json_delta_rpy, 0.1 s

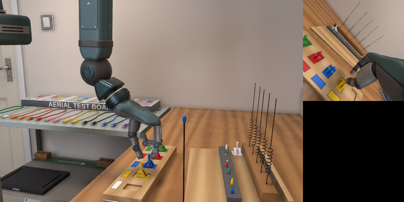R 102 -465 77, -8 -6 -99, 18 -98 5, 6, tips 15 32 124, 16 62 125, 6 44 73. Base. Camera -522 -756 342, 90 40 -19, 40 -92 -1

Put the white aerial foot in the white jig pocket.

{"arm": {"position": {"x": 17.8, "y": -12.1, "z": 0.4}, "rotation": {"roll": -1.3, "pitch": 2.2, "yaw": 4.6}, "grip": 0.07, "middle": {"middle_x": 0.3, "middle_y": -0.1, "middle_z": 1.2}}}
